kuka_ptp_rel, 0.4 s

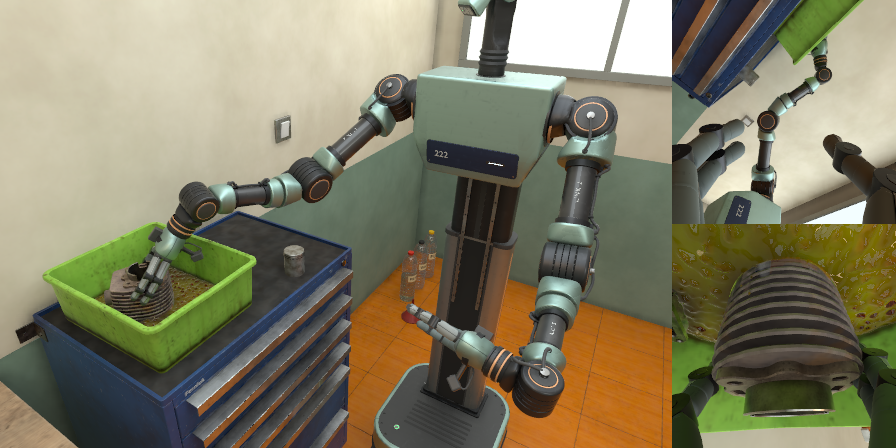R joints 43 25 56 0 -65 -62, 716 -553 1041, 49 -40 -77, 63 77 0, 111, tips 0 -62 146, 12 67 148, -12 66 147. L joints 30 6 53 -80 104 -53, 531 61 1082, -17 -98 10, 69 -4 73, 74, tips 0 46 146, 12 -45 146, -12 -45 147. Torso joints 838. Camera 1225 308 1651, -75 -48 -46, -54 84 1

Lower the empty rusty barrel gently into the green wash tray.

R: PTP_REL {A1 0.90, A2 -0.27, A3 -2.63, A4 -0.30, A5 1.71, A6 -0.21}
R: GRIP(113.5)
R: SET_thumb({thumb_x 0.0, thumb_y -57.1, thumb_z 6.2})
R: SET_index({index_x 0.0, index_y 46.8, index_z -3.1})
R: SET_middle({middle_x 0.0, middle_y 49.9, middle_z 0.8})
L: PTP_REL {A1 0.36, A2 -0.14, A3 -0.60, A4 -0.24, A5 -0.04, A6 -0.17}
L: GRIP(74.1)
